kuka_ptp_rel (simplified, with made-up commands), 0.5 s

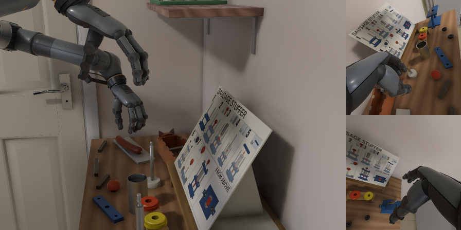R joints 86 49 -61 125 65 -98 90, 505 14 440, 0 0 -100, 100 0 0, 96, tips 17 -13 122, 29 106 123, 6 107 125, -18 107 121. L joints -47 71 27 124 92 -45 -24, 379 436 177, -2 -8 -100, -89 45 -2, 36, tips 17 -20 124, 26 -73 125, 6 -73 124, -15 -73 121. Torso joints 756. Base. Camera 764 -657 588, -20 93 -31, 98 20 -1

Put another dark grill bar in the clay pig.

R: PTP_REL {A1 -0.08, A2 -0.01, A3 -0.11, A4 -0.01, A5 -0.13, A6 0.09, A7 0.01}
L: PTP_REL {A1 -5.86, A2 -20.71, A3 -14.60, A4 11.21, A5 -40.67, A6 4.45, A7 25.31}
L: GRIP(36.6)
SET_torso({t1 0.9})
